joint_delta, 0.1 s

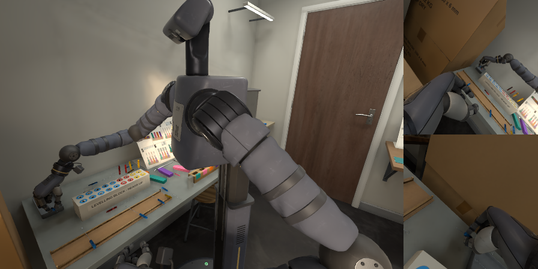R joints 36 38 -47 87 49 -54 -4, 591 -198 85, 3 -6 -100, 80 59 -1, 0, tips 15 35 124, 16 57 126, 7 44 72, -10 40 64, -21 40 58. L joints -39 45 -1 116 127 -40 -21, 280 162 151, -17 -96 -24, -99 16 5, 6, tips 15 -32 125, 15 -62 125, 7 -44 74, -10 -40 66, -21 -39 59. Torso joints 801. Base. Camera 253 577 603, -34 -88 -32, -94 35 1

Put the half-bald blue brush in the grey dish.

R521510513420531529441500t500503499i500497499m500500500r500500500l500500500 L500500500500500500500501t500500500i500500500m500500499r500500500l500500500 B500500500
